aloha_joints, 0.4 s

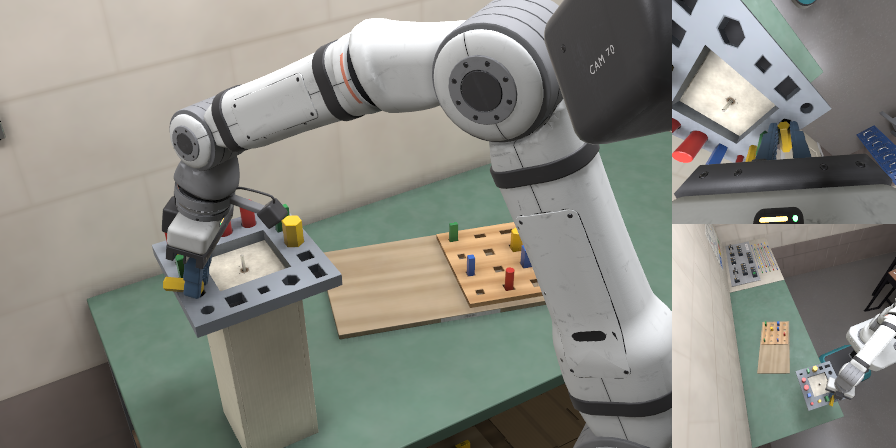R joints -24 18 100 7 49 -25, 560 243 1119, 17 18 -97, -71 70 0, 17. Torso joints 536. Camera -229 483 1738, 72 -41 -56, -54 -84 -7
[-0.417, 0.313, 1.744, 0.120, 0.857, -0.441, 0.16, 0.536]

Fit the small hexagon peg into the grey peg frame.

[-0.411, 0.307, 1.728, 0.138, 0.888, -0.521, 0.08, 0.536]
